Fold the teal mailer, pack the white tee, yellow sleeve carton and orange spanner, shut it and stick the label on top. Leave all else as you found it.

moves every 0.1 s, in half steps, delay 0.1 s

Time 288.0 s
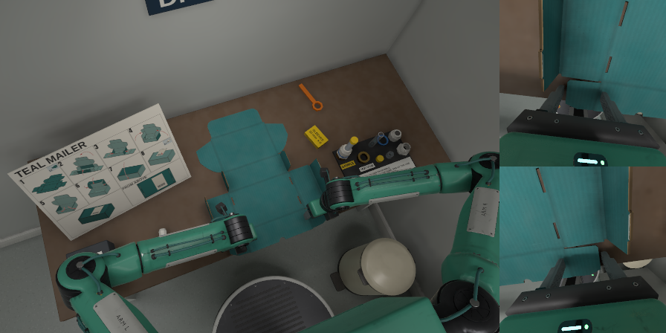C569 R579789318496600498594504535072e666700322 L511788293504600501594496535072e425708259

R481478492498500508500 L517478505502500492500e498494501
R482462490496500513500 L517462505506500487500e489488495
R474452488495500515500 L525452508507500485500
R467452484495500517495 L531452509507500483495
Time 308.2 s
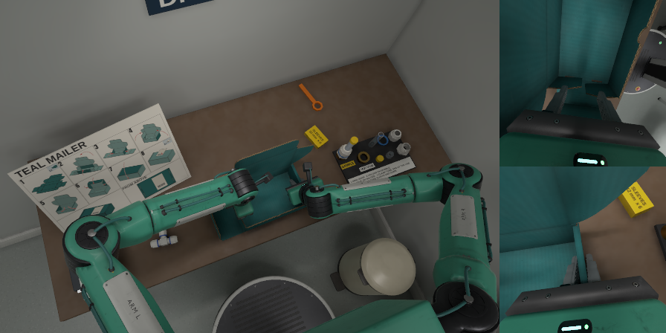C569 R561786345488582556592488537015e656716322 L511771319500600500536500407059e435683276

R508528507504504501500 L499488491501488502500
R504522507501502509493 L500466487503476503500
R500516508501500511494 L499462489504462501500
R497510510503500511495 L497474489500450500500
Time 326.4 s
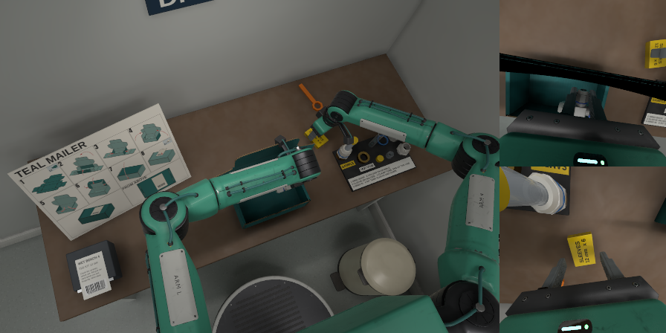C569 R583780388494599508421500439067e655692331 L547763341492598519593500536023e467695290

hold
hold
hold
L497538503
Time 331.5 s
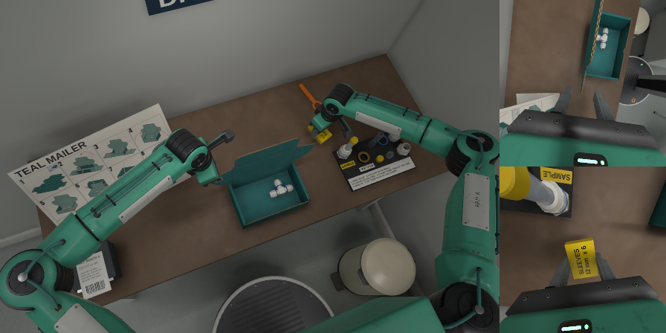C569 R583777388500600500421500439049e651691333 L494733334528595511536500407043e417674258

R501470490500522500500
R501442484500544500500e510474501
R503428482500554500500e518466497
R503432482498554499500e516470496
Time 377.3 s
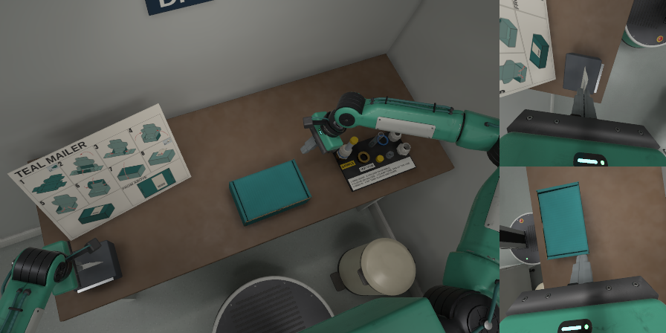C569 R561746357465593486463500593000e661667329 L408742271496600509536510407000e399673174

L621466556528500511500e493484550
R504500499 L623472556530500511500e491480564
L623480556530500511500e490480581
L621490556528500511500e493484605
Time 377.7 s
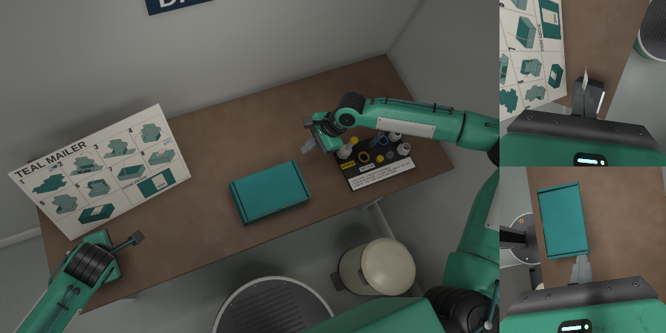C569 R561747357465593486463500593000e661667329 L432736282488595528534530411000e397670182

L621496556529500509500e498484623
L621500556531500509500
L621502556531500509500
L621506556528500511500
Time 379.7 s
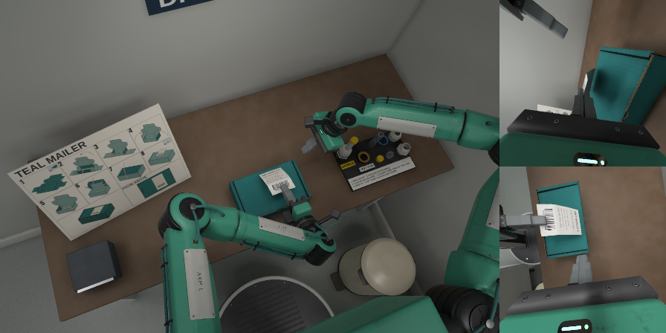C569 R561747357465593486463500593000e661666329 L544753330465534588512594469000e477700292

L497498497500500500500
hold
L501506498
L503520497
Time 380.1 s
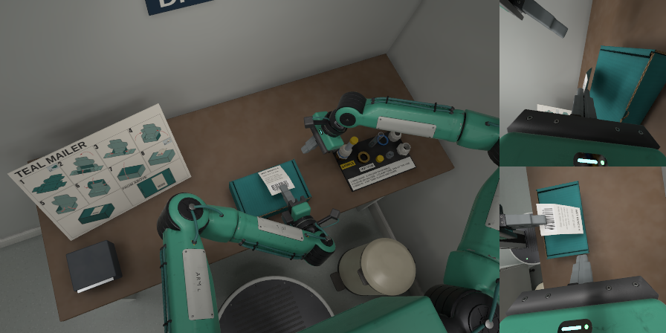C569 R561747357465593486463500593000e661666329 L544753330466534588512594468000e477700292

R483508488502500492500 L505530491
R457528476508500481500 L505532485
R435544466511500472500 L505532483
R428548463514502469500 L503534482
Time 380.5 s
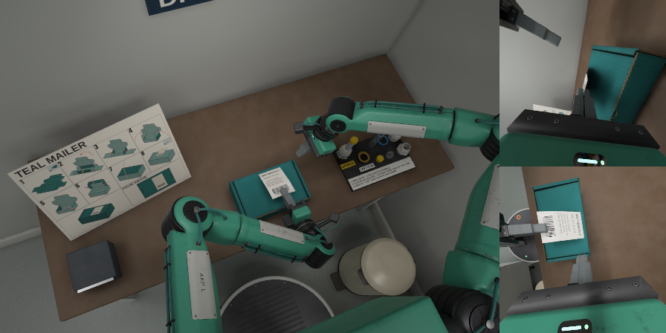C569 R556751354473596489463500593000e655665332 L545759328465534588512594469000e478704291

R430548462514502467500e367486539 L503532482
R435548461512502468500e361492531 L504530487
R447552469510500474500e381504520 L503520490
R467560479507500485500e421522511 L500510494
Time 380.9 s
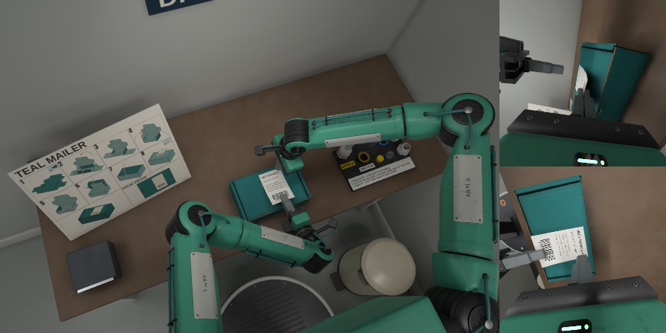C569 R542761347495600498464501593000e629663340 L546766326465534588513594469000e481709289

R486556491
R497538497
R501522496500500500500
hold
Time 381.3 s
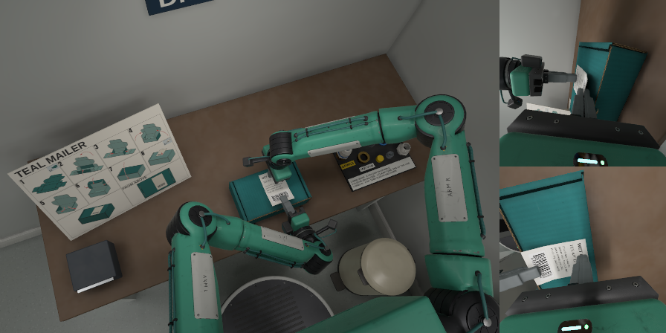C569 R539771346500600500464500593000e618667341 L546767325465534588512594468000e481710289

hold
L501498498500500500510
hold
hold
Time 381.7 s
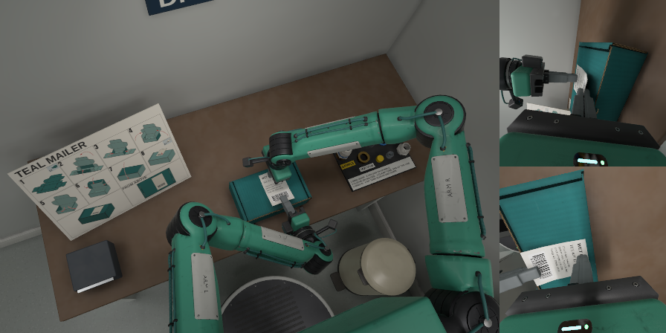C569 R539771346500600500464500593000e618668341 L546767326465534588512594469009e481710289

hold
L499498498
L499496496
L501494490
L506492473500500500503e508498502
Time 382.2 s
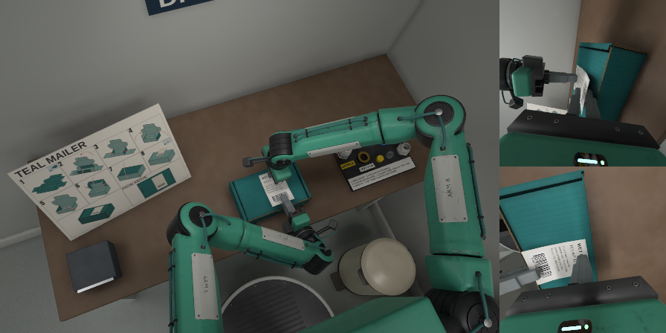C569 R539771346500600500464500593000e618668342 L546767325465534588512594468010e481710289

L512496455500500500490
R501496498 L514512454
R502486492 L509528463
R508488475 L503534484
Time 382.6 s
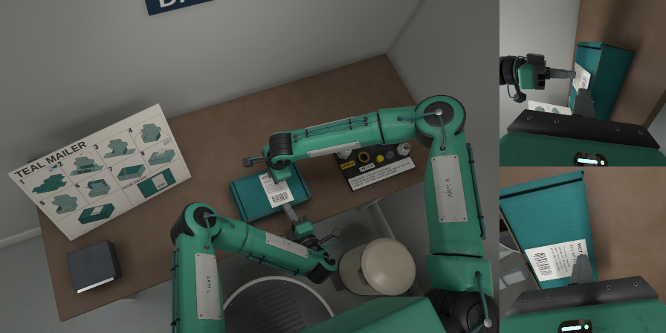C569 R539771346500600500464500593000e618668342 L548767318466534588512594468000e484712289

R514496460 L498530499
R512508466 L496518505
R506516481
R508514475e496502501 L498500499
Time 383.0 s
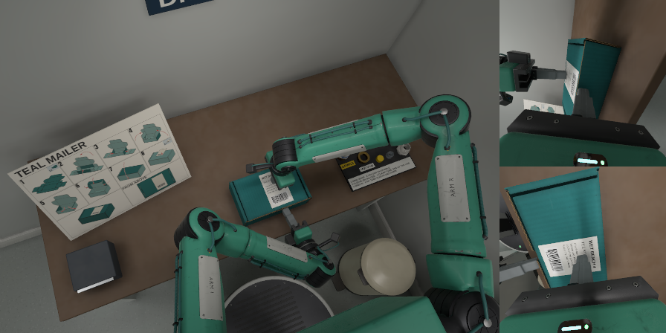C569 R541770340500600500464500593000e620667341 L549773317465534588512594469000e485716287

R513508456
R520510441
R524510436 L498500501
R526510437
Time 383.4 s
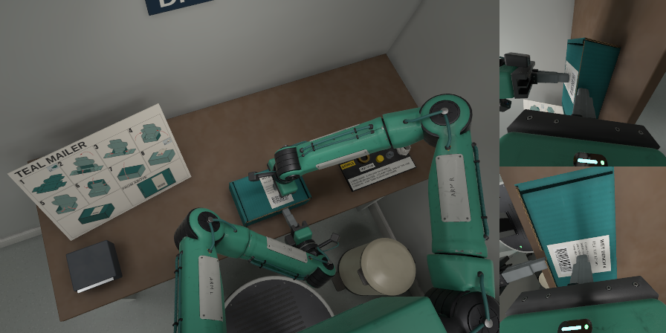C569 R543771334499600501464499593000e621666341 L549773317466534588512594468000e485716287

R522510442
R515510459
hold
R504508487
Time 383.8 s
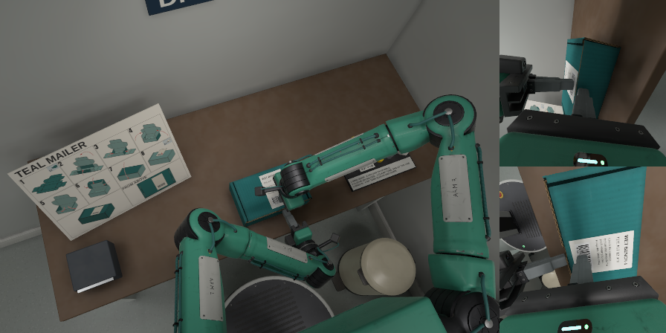C569 R547772325499600502464498593000e623666341 L549773317465534587512594468000e485716287

hold
hold
hold
R509472497496500499510e507478496 L502496494
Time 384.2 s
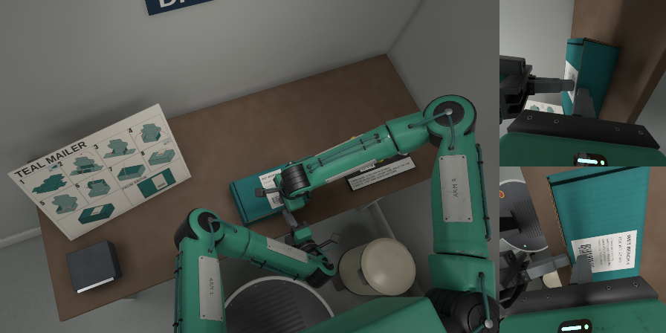C569 R547772324499600501464499593000e623666341 L549773317465534587512594468000e485716287

R519438506496500499517 L503490484
R541426523 L495468475e524432530
R563438532500500500514 L476446470500500500511e545366551
R580450539 L454438471494500498500e509372540
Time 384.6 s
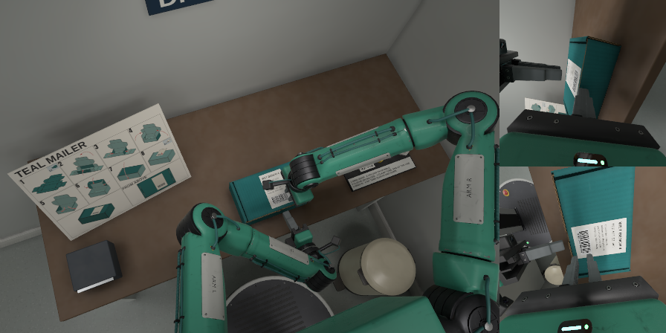C569 R553761327500600500464500593027e630660339 L548769314466534588513594469000e487712289

R582454540501500498514e608502468 L437444472487498496526e447416517
R581452542501500498500e608510462 L422448474481498492500e408440501
R579452541501500498515 L416454474478500491516e390442491
R581452542 L415458476476500490500e387444480
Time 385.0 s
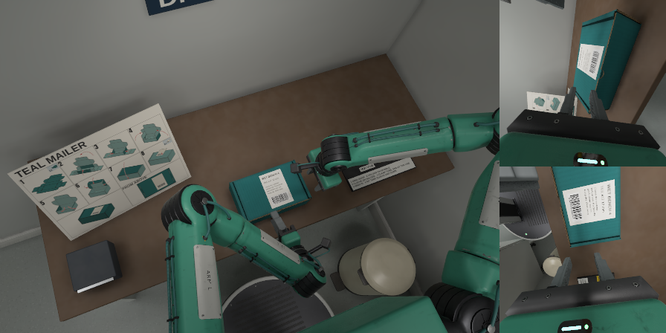C569 R570751336500600500464500593055e652658333 L535758308467544584516590459038e481691294

R580454539 L415460476476498490516e383438473
R553468525 L418460475476498490500e382438462
R522486509 L422462476478500491500e388438455
L446474484485500493500
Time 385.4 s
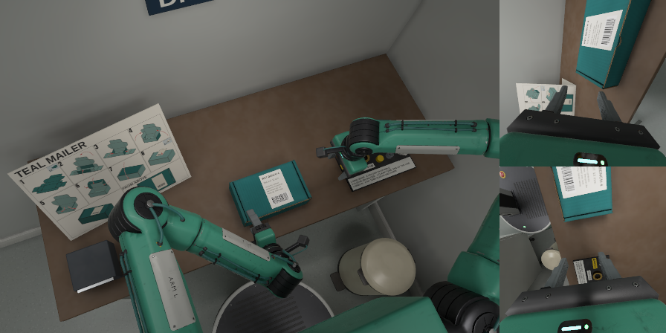C569 R584744343499600500464500593060e668656323 L518750304471560574522580444060e457679289

L475490492
hold
hold
hold
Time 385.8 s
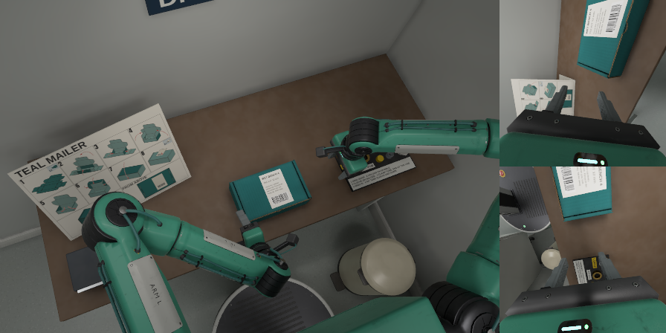C569 R584744343500600500464500593060e668656323 L513748302472564571523577440060e447673284

hold
R497498497
hold
hold
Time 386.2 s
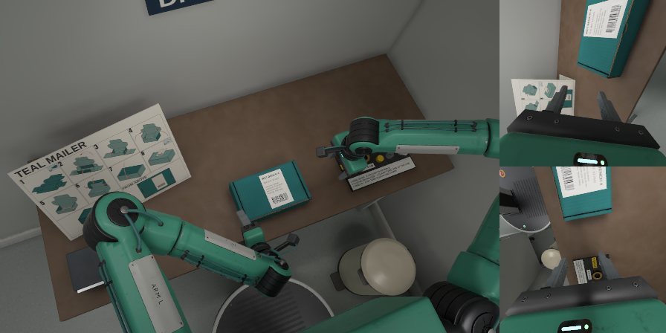C569 R584744343500600500464500593060e668656323 L513748302472564572523577440060e447674284

L501498498
hold
hold
hold
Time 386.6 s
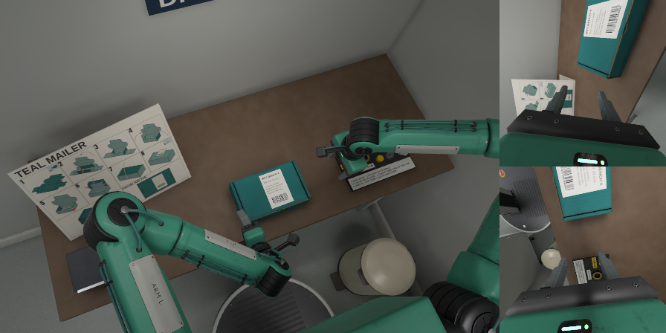C569 R584744343500600500464500593060e668656323 L513748302472564572523577440060e448674284

hold
hold
hold
hold
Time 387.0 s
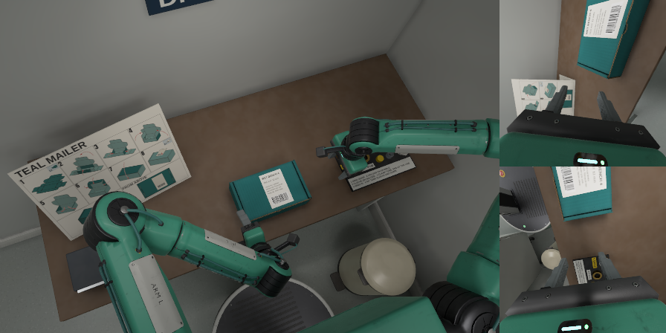C569 R584744343500600500464500593060e668656323 L513748302472564572523577440060e448674284

done
